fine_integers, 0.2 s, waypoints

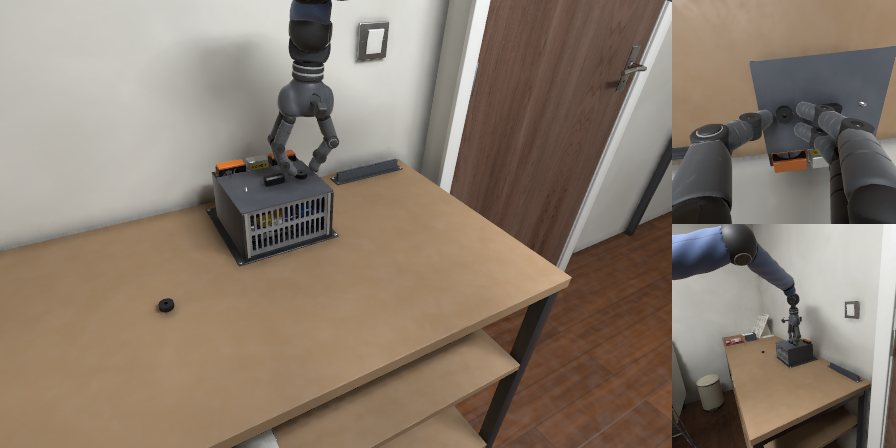R 949 -116 956, 1 6 -100, 18 98 6, 30, tips 0 -27 176, 15 25 178, -15 26 178. Base. Camera 187 274 1388, 70 -44 -56, -51 -86 4
94918,-11605,95636,2837,31235,993,2995,0,-2698,17636,1517,2537,17832,-1517,2558,17809,0,0,0

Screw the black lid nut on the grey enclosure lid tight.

95002,-11641,95615,-4140,31183,1003,3002,0,-2634,17708,1517,2481,17823,-1517,2496,17832,-2,-3,1
